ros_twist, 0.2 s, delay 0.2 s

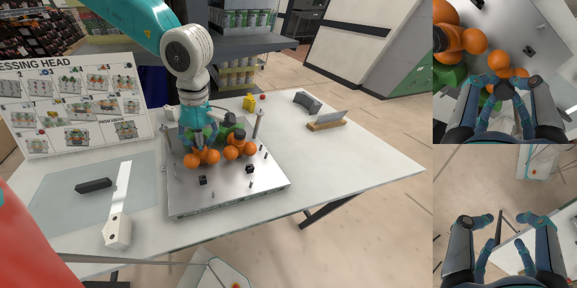R 381 -340 1015, 0 1 -100, 63 78 0, 54, tips 0 -34 123, 34 0 123, 0 34 123, -34 0 123. L 363 218 938, 0 0 -100, -76 -65 0, 28, tips 0 19 122, 21 0 122, 0 -23 123, -21 0 123. Base. Head 30 46. Camera 145 40 1217, 60 35 -72, 50 -87 0

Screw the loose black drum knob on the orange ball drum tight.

right_twist: {linear: {x: 0.000, y: 0.000, z: 0.000}, angular: {x: 0.00, y: 0.00, z: 0.00}}
right_gripper: {position: 0.053}
right_thumb: {thumb_x: 0.000, thumb_y: 0.000, thumb_z: 0.000}
right_index: {index_x: 0.000, index_y: 0.000, index_z: 0.000}
right_middle: {middle_x: 0.000, middle_y: 0.000, middle_z: 0.000}
right_ring: {ring_x: 0.000, ring_y: 0.000, ring_z: 0.000}
left_twist: {linear: {x: 0.000, y: -0.001, z: 0.003}, angular: {x: 0.00, y: 0.00, z: 0.00}}
left_gripper: {position: 0.038}
left_thumb: {thumb_x: 0.000, thumb_y: 0.014, thumb_z: 0.002}
left_index: {index_x: 0.016, index_y: 0.000, index_z: 0.001}
left_middle: {middle_x: 0.000, middle_y: -0.017, middle_z: 0.001}
left_ring: {ring_x: -0.016, ring_y: 0.000, ring_z: 0.002}
cmd_vel: {linear: {x: 0.000, y: 0.000}, angular: {z: 0.00}}
head: {pan: 0.00, tilt: 0.00}
